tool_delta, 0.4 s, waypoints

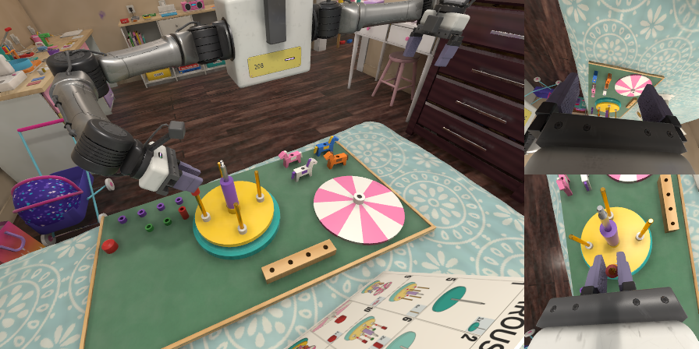R -186 344 366, 62 75 24, 36 0 -93, 19. L 440 252 712, -22 97 -9, 40 0 -92, 94. Base. Camera 542, -6 68 73, 100 9 0

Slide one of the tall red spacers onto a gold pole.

R478500525500500500489 L500500500
